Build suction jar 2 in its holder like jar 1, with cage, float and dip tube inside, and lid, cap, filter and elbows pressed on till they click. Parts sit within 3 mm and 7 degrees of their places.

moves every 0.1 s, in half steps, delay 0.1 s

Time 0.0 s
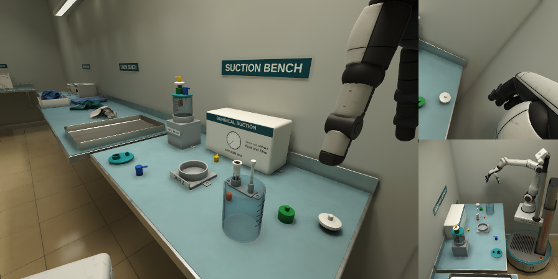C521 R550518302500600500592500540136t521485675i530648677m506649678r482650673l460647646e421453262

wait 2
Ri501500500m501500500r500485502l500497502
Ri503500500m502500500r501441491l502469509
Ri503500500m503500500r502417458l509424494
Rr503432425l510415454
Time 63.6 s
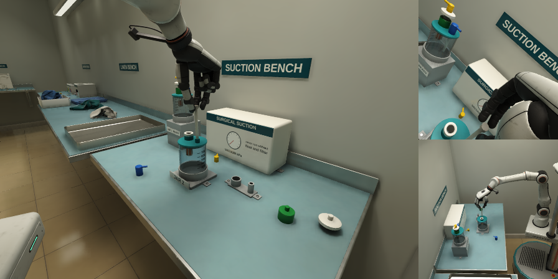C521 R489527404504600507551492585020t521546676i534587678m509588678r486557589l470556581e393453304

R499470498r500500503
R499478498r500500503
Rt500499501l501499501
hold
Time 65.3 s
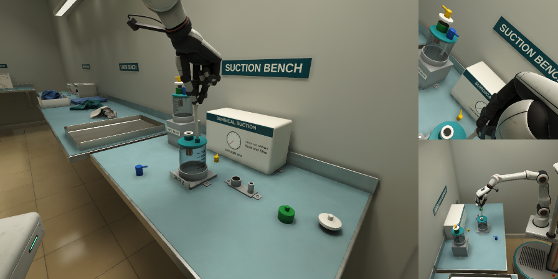C521 R489523404504600507551491585000t521562675i533574678m509574677r486557592l470556583e392453304

R500530496t502522492i497489496m499490495r500500496l501501496
R501542497t502521491r500500496l501501496
R501562497t504533484i495483492m498484491r500501496
R499578498r500501496l500501497
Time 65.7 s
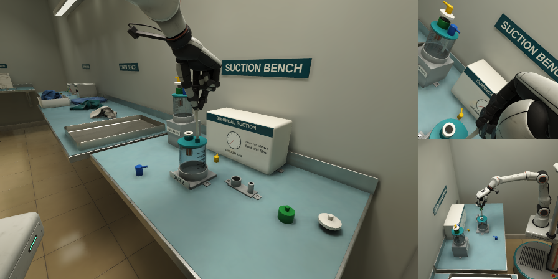C521 R489527403505600508551490585000t521564675i534574678m509574677r486557587l470557578e392452304

R499586498r500501496l500501497
R499586498r500501496l500501497
R501586497r500501496l500501497
R499582498r499501497
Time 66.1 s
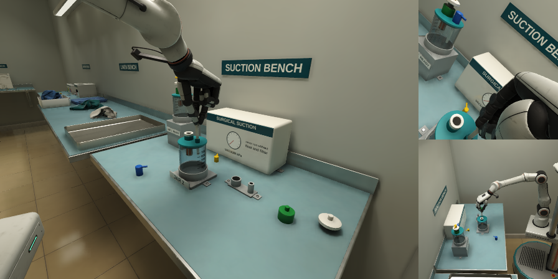C521 R489541403505600508551491585000t522564675i535574678m510574677r486558582l470558574e394453306

R499578498i494483493r499502498l500501499
R497568499
R497558499r500502499
R496548498i496482492
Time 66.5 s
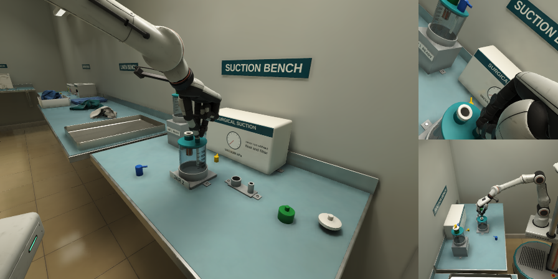C521 R490551403505600508551490585000t522565675i533574678m510574677r486560580l469559572e397454308

R496550498t504531485
hold
hold
R497520499t503526488i495486494m497486493r500500501l500500501
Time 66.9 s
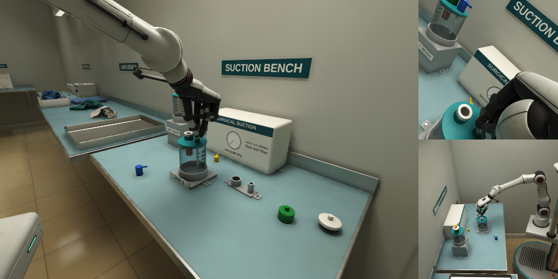C521 R490551403506599509551489585000t522566674i535574678m510574677r486561579l469559572e397454308

R491488501495496503500t501506496i497498497m498498496r500497504l502497503
R466458502497484502500t500484501i501514501m499512500r500498507l502496507
R436438507497468499500t500476502i501516501m500518501r500498512l501497510
R406468512497454499500i501514501r500499509l500499508
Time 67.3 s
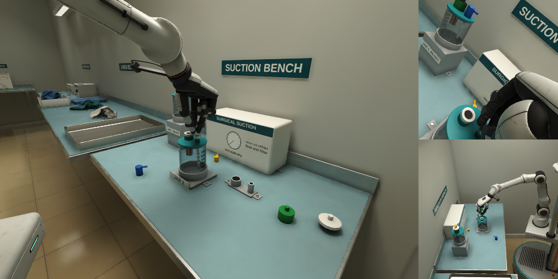C521 R485545404504600507544492589002t522558674i534582678m509581676r486558586l470556578e395454306

R388518514498444501500i499507500r500499506
R385552513497442502500l500500502
R388560514498444504500
R391570514498444504500
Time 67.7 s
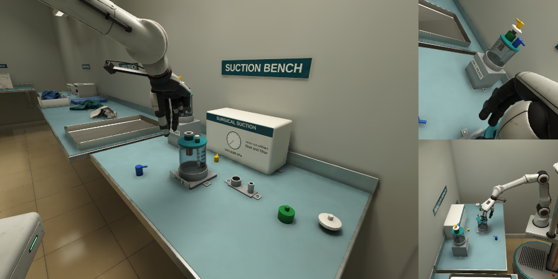C521 R465548406503600506511494599030t522541677i534592678m509592678r486557593l470555584e391452304

R395576514499446503500
R400580513500450504500
R409580512499454506500
R434568508499466503500
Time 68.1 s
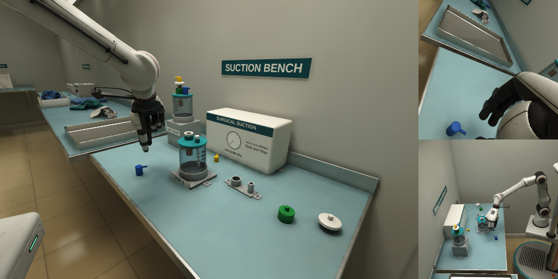C521 R440566410500600504468496595030t522540677i534592678m509592678r486557594l469555585e394453309

R460550504499480503500
R481526500502490503500
R493510497
R498500497501500502500
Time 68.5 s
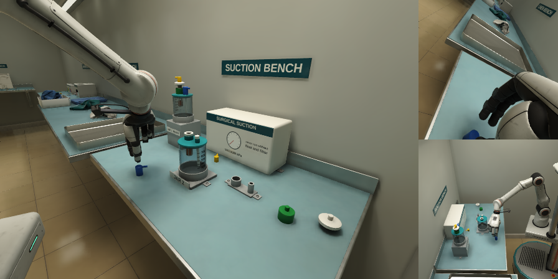C521 R432575411498600504455496589030t522540677i534592678m509592678r486557594l469555585e397455315

hold
hold
R501498497
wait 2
R502498496
hold
